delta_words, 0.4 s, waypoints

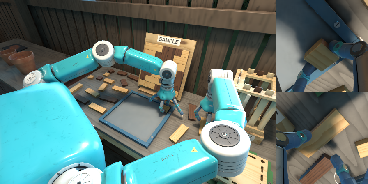R 283 528 476, 0 100 0, -92 0 40, 43, tips 0 -28 123, 96 0 108, 0 28 123, -96 0 108. L 119 552 591, 0 100 0, 57 0 82, 32, tips 0 22 124, 88 0 114, 0 -23 123, -87 0 116. Base. Camera 588, -2 60 80, 100 4 0

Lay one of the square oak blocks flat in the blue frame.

R right 0t500500499i500500500m500500500r500500500 L right 3 down 10 near 2 tipaway 0 close 15t500498500i501500500m500502500r498500498 B500500500
